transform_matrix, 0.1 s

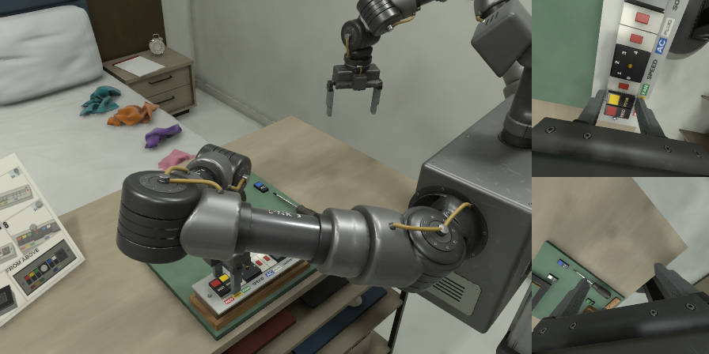R 511 -189 251, 0 0 -100, -62 -78 0, 110. L 419 347 81, 0 0 -100, -100 7 0, 52. Base. Camera -124 779 848, 57 -58 -59, -71 -70 0
right matrix: 0.783 -0.622 0.000 0.511 -0.622 -0.783 0.004 -0.189 -0.002 -0.003 -1.000 0.251; gripper: 0.110
left matrix: -0.067 -0.998 -0.001 0.419 -0.998 0.067 0.002 0.347 -0.002 0.001 -1.000 0.081; gripper: 0.052
base: 0.000 0.000 0.000

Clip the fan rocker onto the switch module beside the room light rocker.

right matrix: 0.783 -0.622 0.000 0.510 -0.622 -0.783 0.004 -0.189 -0.003 -0.003 -1.000 0.251
left matrix: -0.068 -0.998 -0.001 0.419 -0.998 0.068 0.000 0.345 0.000 0.001 -1.000 0.094
